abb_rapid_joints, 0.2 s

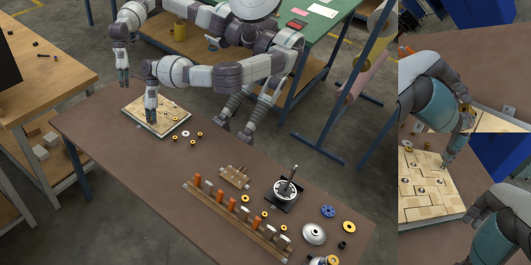R joints 140 94 -108 116 105 -56 -27, 579 -459 116, -1 0 -100, 71 71 0, 79, tips 21 8 153, 30 108 155, 6 107 155. L joints 136 -2 -110 95 79 -98 145, 671 -177 76, 2 -1 -100, -65 -76 -1, 15, tips 22 -39 153, 30 -74 154, 6 -75 154. Torso joints 350. Base. Camera 1453 704 1243, -55 -40 -73, -64 77 6
T_ROB_R: MoveAbsJ [139.9,93.9,-108.0,116.1,104.9,-56.2,-27.4], vmax, fine, tool0;
T_ROB_R: g_MoveTo 79.1;
T_ROB_R: Set_thumb [21.0,8.1,153.1];
T_ROB_R: Set_index [29.9,107.7,154.7];
T_ROB_R: Set_middle [5.9,107.4,154.7];
T_ROB_L: MoveAbsJ [136.1,-1.6,-110.4,95.0,79.2,-98.4,144.6], vmax, fine, tool0;
T_ROB_L: g_MoveTo 15.0;
T_ROB_L: Set_thumb [21.5,-39.2,153.0];
T_ROB_L: Set_index [30.4,-74.4,154.2];
T_ROB_L: Set_middle [6.0,-74.9,154.1];
Set_torso [349.9];
Set_base [0.0,0.0,0.0];

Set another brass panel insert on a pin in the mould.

T_ROB_R: g_MoveTo 79.3;
T_ROB_R: Set_thumb [20.9,8.4,153.1];
T_ROB_R: Set_index [29.9,107.9,154.7];
T_ROB_R: Set_middle [5.9,107.6,154.7];
T_ROB_L: MoveAbsJ [135.6,-1.6,-110.9,95.2,78.5,-98.3,145.5], vmax, fine, tool0;
T_ROB_L: g_MoveTo 0.4;
T_ROB_L: Set_thumb [22.5,-48.0,150.9];
T_ROB_L: Set_index [30.0,-69.0,152.5];
T_ROB_L: Set_middle [6.3,-71.7,153.0];
Set_base [-0.1,0.1,0.0];
